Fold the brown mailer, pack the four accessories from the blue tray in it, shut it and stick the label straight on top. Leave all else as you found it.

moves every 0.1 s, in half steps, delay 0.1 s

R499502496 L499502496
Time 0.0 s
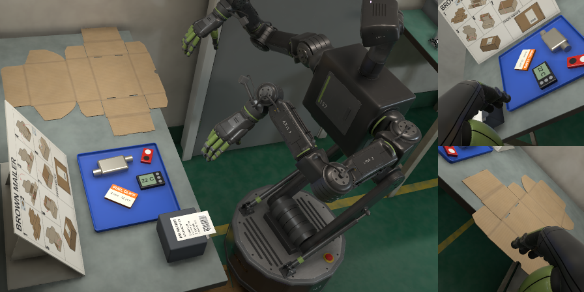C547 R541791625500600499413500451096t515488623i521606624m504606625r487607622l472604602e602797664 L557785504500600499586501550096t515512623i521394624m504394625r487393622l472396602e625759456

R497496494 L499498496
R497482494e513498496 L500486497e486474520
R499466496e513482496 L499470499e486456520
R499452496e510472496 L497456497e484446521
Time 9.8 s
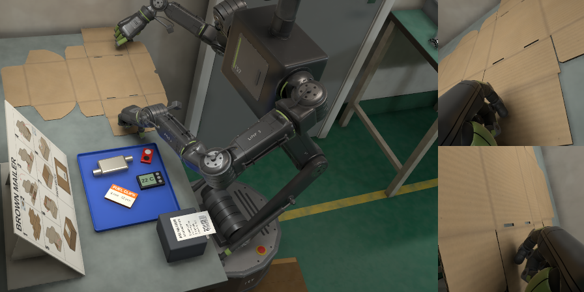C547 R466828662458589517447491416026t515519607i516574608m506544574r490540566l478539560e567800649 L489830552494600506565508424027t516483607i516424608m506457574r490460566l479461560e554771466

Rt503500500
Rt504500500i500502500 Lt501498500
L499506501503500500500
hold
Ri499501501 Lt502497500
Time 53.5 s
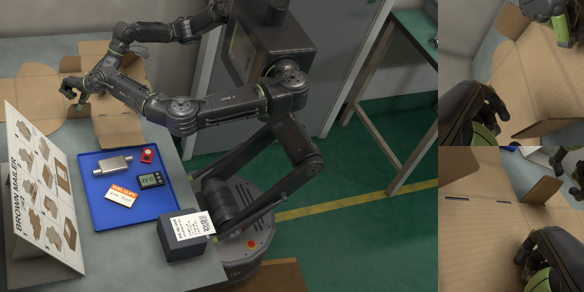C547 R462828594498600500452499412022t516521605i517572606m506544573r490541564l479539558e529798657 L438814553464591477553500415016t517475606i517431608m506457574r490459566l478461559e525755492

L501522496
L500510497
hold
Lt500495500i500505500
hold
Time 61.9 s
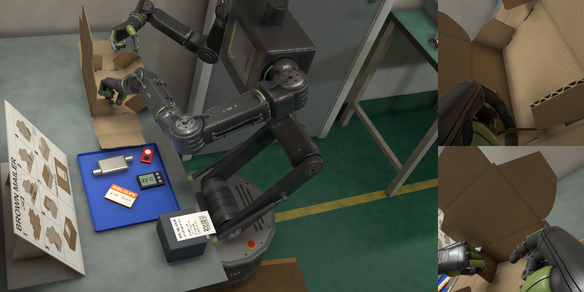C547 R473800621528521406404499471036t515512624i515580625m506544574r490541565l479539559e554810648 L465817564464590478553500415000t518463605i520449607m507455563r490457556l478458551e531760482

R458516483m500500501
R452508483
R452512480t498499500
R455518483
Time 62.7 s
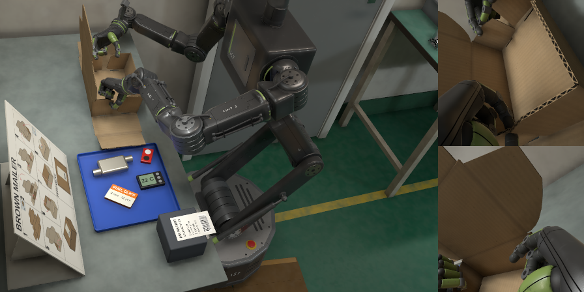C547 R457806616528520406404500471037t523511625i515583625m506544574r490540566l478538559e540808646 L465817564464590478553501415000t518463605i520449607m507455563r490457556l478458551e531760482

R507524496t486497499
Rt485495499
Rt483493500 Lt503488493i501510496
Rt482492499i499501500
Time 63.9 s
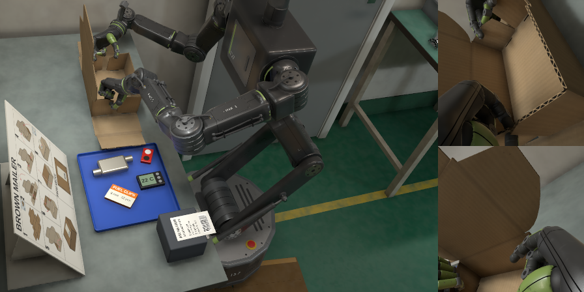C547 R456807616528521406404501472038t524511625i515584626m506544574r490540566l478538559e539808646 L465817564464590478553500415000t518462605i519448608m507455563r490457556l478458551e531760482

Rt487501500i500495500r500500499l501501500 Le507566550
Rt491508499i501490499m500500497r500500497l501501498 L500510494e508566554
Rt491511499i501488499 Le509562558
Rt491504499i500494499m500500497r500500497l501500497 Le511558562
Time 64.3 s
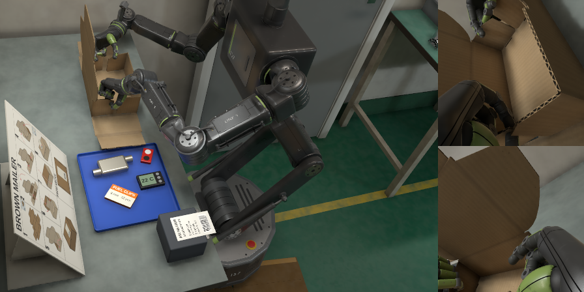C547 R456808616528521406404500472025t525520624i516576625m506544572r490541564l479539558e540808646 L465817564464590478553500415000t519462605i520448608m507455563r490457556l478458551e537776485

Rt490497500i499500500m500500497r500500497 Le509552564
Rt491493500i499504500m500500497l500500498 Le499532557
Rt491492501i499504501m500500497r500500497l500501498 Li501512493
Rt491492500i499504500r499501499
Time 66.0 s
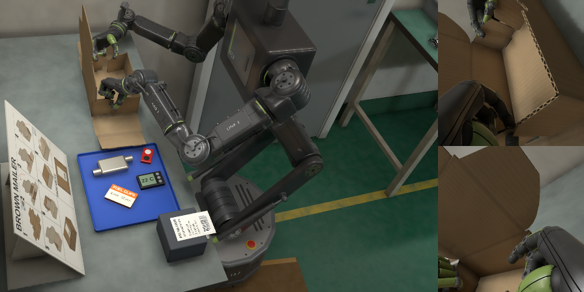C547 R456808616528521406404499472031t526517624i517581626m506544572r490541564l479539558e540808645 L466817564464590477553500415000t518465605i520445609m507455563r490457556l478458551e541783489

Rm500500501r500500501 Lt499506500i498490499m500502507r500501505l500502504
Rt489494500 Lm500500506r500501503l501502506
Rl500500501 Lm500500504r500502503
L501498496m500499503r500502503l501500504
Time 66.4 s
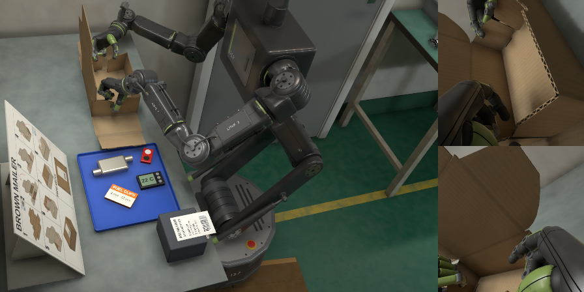C547 R456808616528521406404499472031t526517624i517581626m506543572r490541565l479539558e540808645 L466817564464590477553500415016t517475606i518431608m507457571r490459561l478460555e541783489

L503470489503496497500r500501503l500500502
Rt489495500 L507438479506490494500
L520436463517478489500r500499502
L534454452528466483500
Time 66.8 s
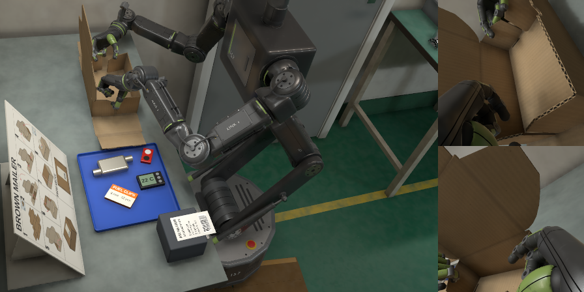C547 R456808616528521406404499472031t526516624i517581626m506543573r490541565l479539559e540808645 L467808562467592479557502418016t517475606i517431608m507456574r490461564l478461559e541781485

L543470444536456479500
L546476441538452479500
L546480438540450478500
L544482440540452478500
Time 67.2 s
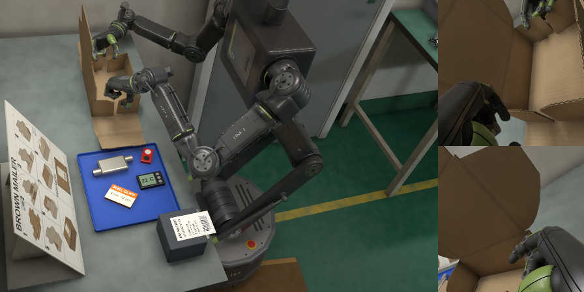C547 R456808616528521406404499471031t526516624i517581626m506544573r490541565l479539559e540808645 L477801551484599497581511443016t517475606i517431608m507456574r490460566l478461559e551787478

L537486449533460482500
L529490464523472486500
L516496479513484490500
hold
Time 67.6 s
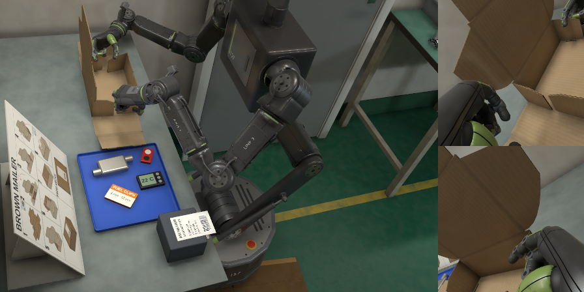C547 R456808615528521406404499471031t526516624i517581626m506544573r490541565l479539559e540808645 L485797542494599515594511468016t517475606i517431608m507456574r490460566l478461559e559791474

hold
hold
hold
hold
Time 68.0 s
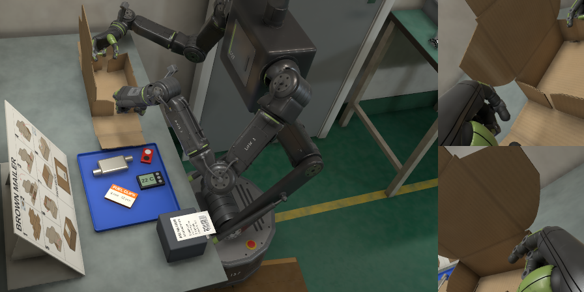C547 R456808616528521406404499471031t526516624i517581626m506544573r490541565l479539559e540808645 L485797542495599516595510470016t517475606i517431608m507456574r490460566l478461559e558791474

hold
L503504497
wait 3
Lt500501501i499499502m499500501
Lt501505508i499493510m499500510r500500503l501500501
Lt501518516i500480517m498492530r500501521l502503511
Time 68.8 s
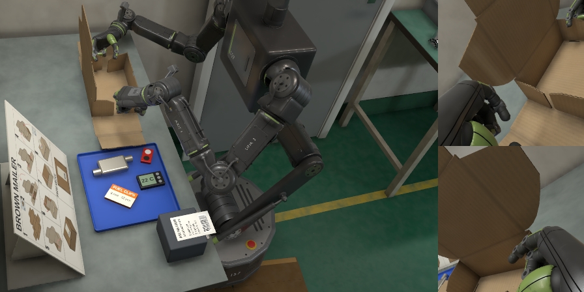C547 R456808616528521406404499471031t526516624i517581626m506544573r490541565l479539559e540808645 L485797542495599516595510470019t517476608i517429611m506456576r490460566l478461559e559791474

Lt499529516i501469513m498464546r497478548l500493536
Lt500529509i504473506m498442540r495449552l495462547
L500502497t498521501i504485500m499447520r497436533l491435531
Lt498509499r500453509l493442507
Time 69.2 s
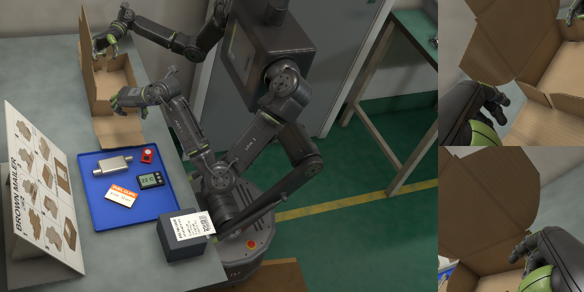C547 R456808616528521406404499471031t526516624i517581626m506544573r490541565l479539559e540808645 L485797542495599516595510470093t517508624i520395624m504405626r486416623l475428609e559791474

Lt498504499i502499500m500489499r502481499l498469494
L500504497r501492498l500490495
Rt492495500 L501504493504494501500
R503516497m500500501 L506506477515476507500
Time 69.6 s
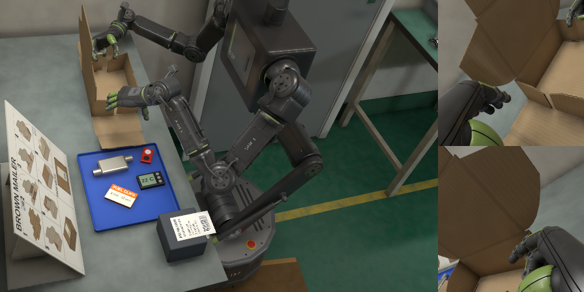C547 R456808616528521406404499471031t526516624i517581626m506544573r490541565l479539559e540808645 L485797542494598517595511471096t515512623i521395624m503394625r487394622l472396602e559791474

R501516496r500499501 L512510461527456513500
R501516496i498502500l500500501 L516512453532446516500
R501518496t491495501m500500501 L516512453535446516500
R501518496t489495500m500500501 L515512455535446516500
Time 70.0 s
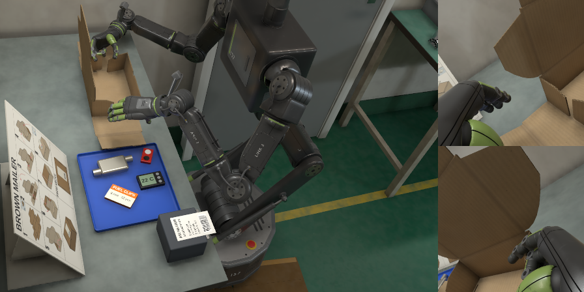C547 R456808615528521406404499471033t527514624i517581626m506543573r490540566l479539559e539808645 L488798534474591532597524510096t515512623i521394624m503394625r487393621l472395602e576801474

R501518496t487495500i497503499 L515514458532446516500
Rt485495499m500500501 L519518465525444517500
Rt483495499i496503499 L524524473518444519500e549552601
R503518497t481495499 L533532485508442520500e551548621
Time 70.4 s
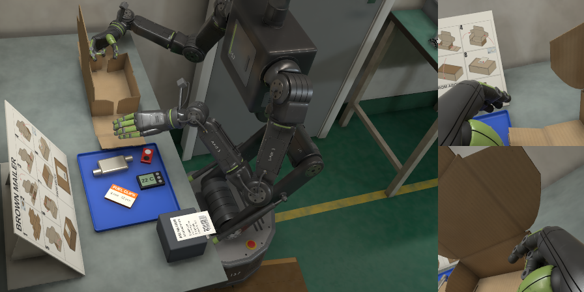C547 R456808615528521406404499471035t525513624i517581625m506543574r490540566l479539560e539808645 L491800528448579533580531552096t515512623i521394624m503394625r487393621l472395602e594810485

Rt480495499i496503499 L540538495497440520500e548540632
Rt478495499i496504500m500501501 L541542502491442517500e527526608
Rt476495498 L537546506490448515500e501514572
Rt475494498 L524556504493462513500e490510555
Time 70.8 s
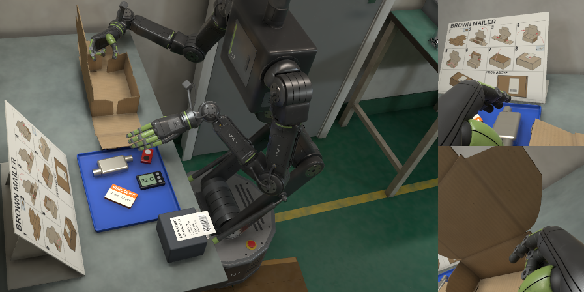C547 R455807615528521406404499471034t521514625i515584626m506544575r490540566l479539560e538808645 L500807527430571504547542577096t515512623i521394624m503394625r487393621l472395602e606814500

Rt475493497 L510562502496476507500e491508551
Rt476492496i497501499 L500556500e487506541
Rt476490496 L497542500
Rt476489496i497500499 L499526496499500499500
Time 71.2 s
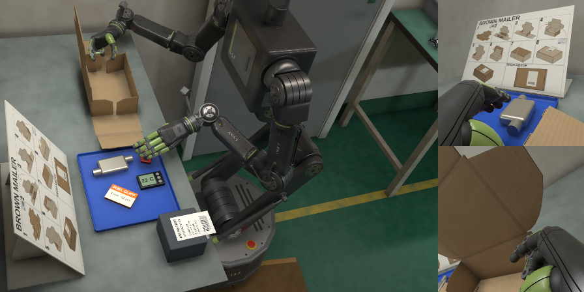C547 R455807615528521406404499471032t517517624i515583625m506544575r490540566l479539560e538808645 L501817527427568495537546581096t515512623i521394624m503394625r487393621l472395602e608814502

Rt476487496
Rt476487495m500499500
Rt475486495 L499504499
Rt476485495
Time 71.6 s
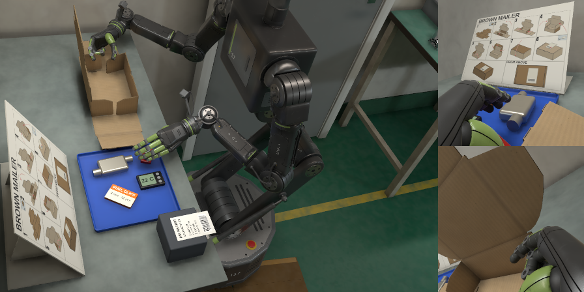C547 R455807615528521406404499471034t516514624i514583625m506543575r490540566l479539560e538807645 L501818527427568495537546581096t515512623i521394624m503394625r487393621l472395602e608814502

Rt476485495
Rt488490498i500499500 L496508499
Rt497503500i501492500m500500498r500500499l500500499 L492514497
Rt499513498i502484498m500500497r500500497l501500497 L483514494503498500500
Rt497519497i501481497m500500497 L473510490
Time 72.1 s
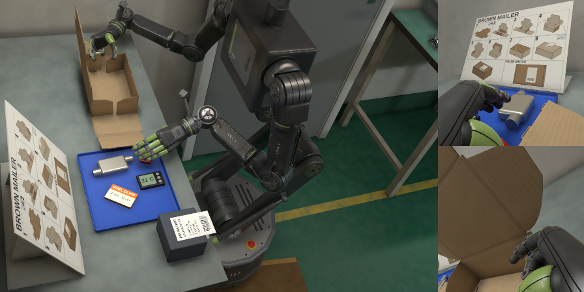C547 R455807615528521406404500471033t519513625i516580625m506543574r490540566l478539560e538807646 L500819527427568495537546581096t515512623i521394624m503394625r487393621l472395602e608815503

R507518496t495509498i500493499m500500497r500500497 L466508488501502499500t499500500
Rt494500500i499503501m500500497r500500497l501500498 L462504487501506499500
Rt492493501i498509502m500500497l500500498 L462502490506518497500t498499500
Rt492491501i498509501m500500497r500500497l500500498 L462500495511532497500e456496473
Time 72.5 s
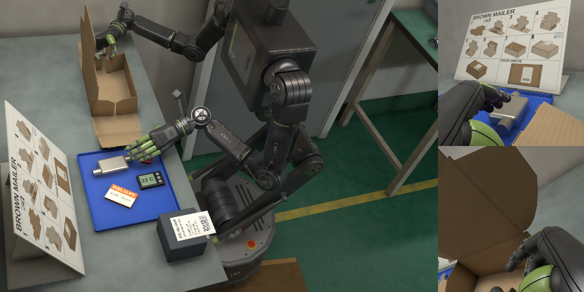C547 R456808616528521406404499471014t523527623i517567624m506543570r490540562l479539556e539808645 L494819526427569498539544581096t515514622i521394624m503394625r487393621l472395602e603815502

Rt492490501i498509501m500500497r500501498l500500498 L466496500514536497500
Rt492491501i498508500m500501498l500501499 L470496501514534497500t502498501
Rt492491501i498507500m500500501r500502500l500501500 L482498501510524496500t502497501
Rm500500502r500501502l500500502 L490502498t503497501
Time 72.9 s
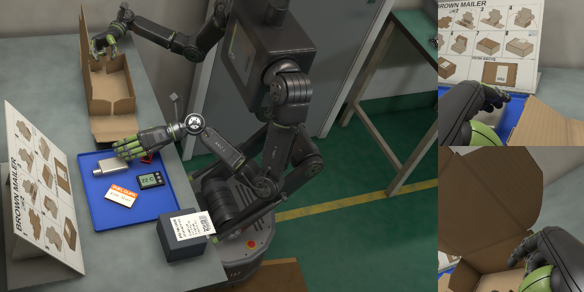C547 R456808615528521406404499471024t523521624i517575625m506544567r490540559l479540554e539808645 L486817527432570523561535571096t513514622i521394624m503394625r487393621l472395602e598811489

Rt492493500i498505500m500500503 Lt503496501
Rt492493500m500500503r500499503l500499502
Rm500500503l500500502
hold
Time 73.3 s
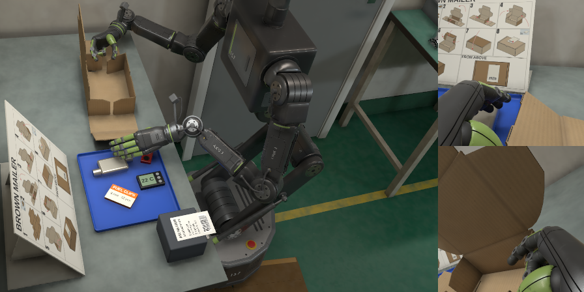C547 R456808615528521406404498471027t524519624i517578626m506543570r491541562l478540556e539808645 L486817527433570525562534570096t515512623i521394624m503394625r487393621l472395602e598811488

Ri498503500m500500502r499500501
Rl501500501 Lt502498501
Rr500500501
Rt491494500r500500501 Lt502497501
Lt502496501
Lt503495501
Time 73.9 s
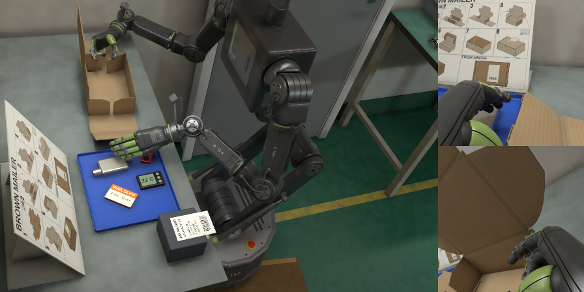C547 R456808615528521406404498472029t524518624i517580626m506543572r490540564l479540558e539808645 L486817527433570525562534570096t515511623i521394624m503394625r487393621l472395602e598811488

Rm500501501 Lt502496500
Lt502497500
hold
Rm500500501 Lt501499501
Rr500500501
Lt501498501
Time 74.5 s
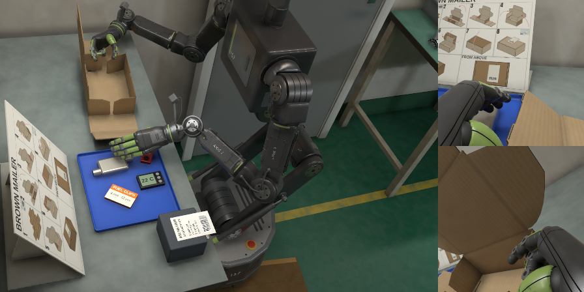C547 R456808615528521406404498472029t524517624i517580626m506543572r490540564l479540558e539808645 L486817527433570525562534570096t516509623i521394624m503394625r487393621l472395602e598811488

hold
Lt501498500
Lt501499500
hold
Lt501499500
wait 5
L489506508501502499500
L480506520503506497500
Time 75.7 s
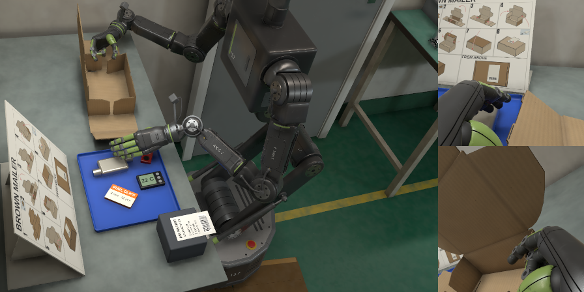C547 R456808615528521406404498472029t524517624i517580626m506543573r490540565l479540558e539808645 L486817528433570525562534570096t516508623i521394624m503394625r487393621l472395602e597812489

L476506524503508497500
L474508525503510497500
L474506525500514497500
L476506524499518496500e442496512
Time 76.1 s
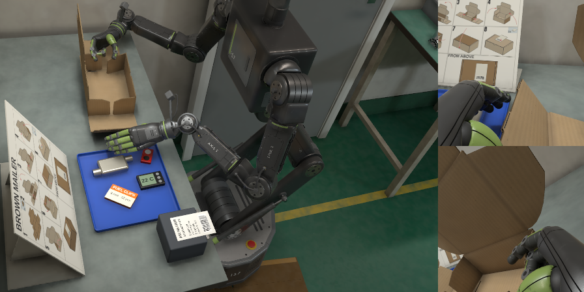C547 R456808615528521406404498471029t524517624i517580626m506543573r490540565l479540558e539808645 L482818533436571530567532567096t515508623i521394624m503394625r487393621l472395602e593812490

L476506524499524493500
L476506524499528493500
L479502524496526493500t504501500
L481494524490520496500
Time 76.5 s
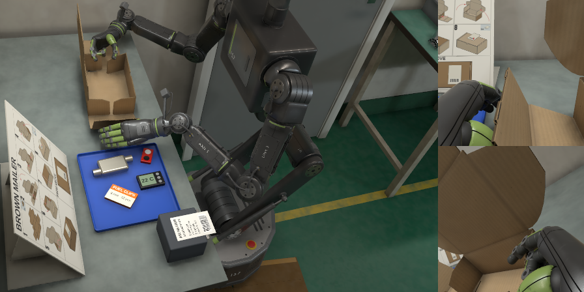C547 R456808615528521406404498472029t524517624i517580626m506543573r490540565l479540558e539808645 L477818539447574541580530552096t514508623i521394624m503394625r487393621l472395602e583808483

L488478525479506501500
L497466528470494507500t504500500
L503462525470488510500
L501470518476488510500e453506566
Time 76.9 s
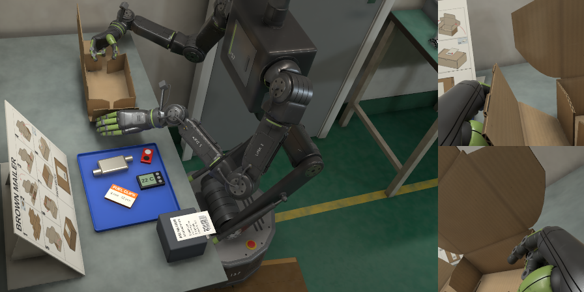C547 R456808615528521406404498471030t524517624i517580626m506543573r490540565l479540558e539808645 L475812545447579530582539543096t516508623i521394624m503394625r487393621l472395602e576808488

L500484508486492506500
hold
hold
hold
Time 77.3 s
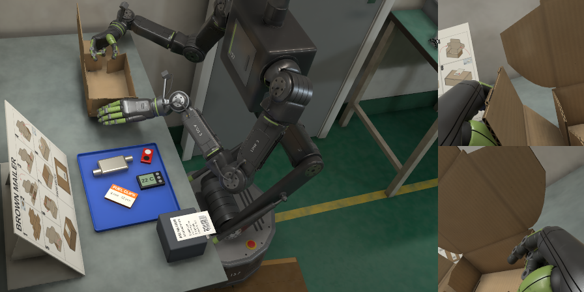C547 R456808615528521406404498472030t524517624i517580626m506543573r490540565l479540558e539808645 L475809547443580520578546542096t517508623i521394624m503394625r487393621l472395602e574808490

hold
L500504497
Lt501500500
hold
hold
Lt500501500
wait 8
Lt500500501
Lt499500500
Lt500499500
L499504496
Lt501500500
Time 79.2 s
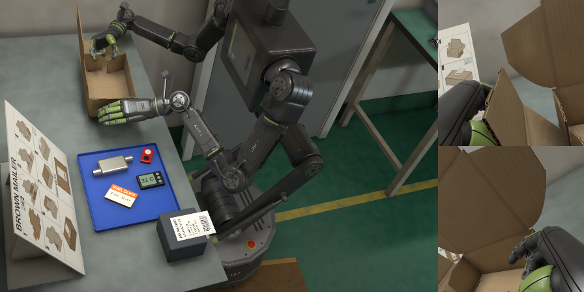C547 R456808615528521406404498471030t524517624i517580626m506543573r490540565l479540558e539808645 L475809547443579520578546543096t515508623i521394624m503394625r487393621l472395602e574808490

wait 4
Lt501500500
hold
hold
hold
Le488512551
Lt502500500e505522574
Le513526588
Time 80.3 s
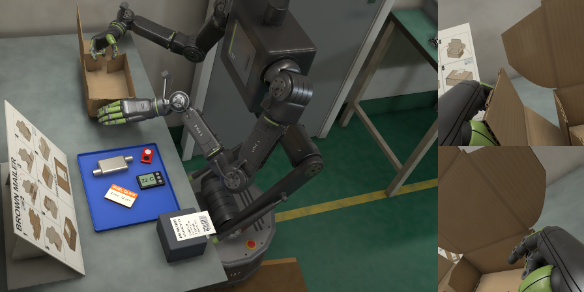C547 R456808615528521406404498471030t524517624i517580626m506543573r490540565l479540558e539808645 L475809546443579520578545543096t515508623i521394624m503394625r487393621l472395602e575809492

Le513524593
Le512518592
hold
hold
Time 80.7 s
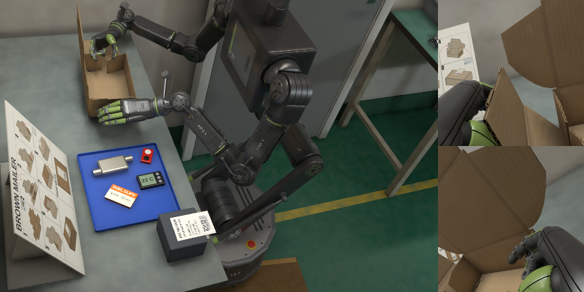C547 R456808615528521406404498472030t524517624i517580626m506543573r490540565l479540558e539808645 L475808547443580520578545542096t516508623i521394624m503394625r487393621l472395602e583814505

hold
L497492514489500506500
L494478531476504510500t501500500
L493472541470508510500
